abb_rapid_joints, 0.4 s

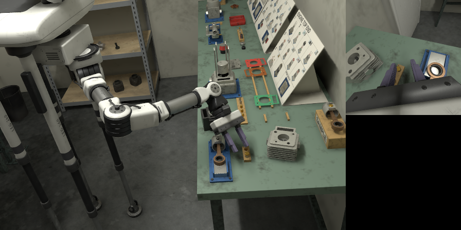R joints 52 89 -98 104 -140 89 99, 851 -116 68, 53 -50 -69, -69 -72 0, 38. Torso joints 601. Base. Camera 1020 -1066 912, -32 75 -57, 95 29 -15
MoveAbsJ [52.4,88.6,-97.7,104.3,-139.8,89.4,99.1], vmax, fine, tool0;
g_MoveTo 38.2;
Set_torso [601.5];
Set_base [0.0,0.0,0.0];

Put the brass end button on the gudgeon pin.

MoveAbsJ [48.8,87.7,-97.7,99.5,-139.5,88.6,98.3], vmax, fine, tool0;
Set_base [0.0,-0.1,0.0];
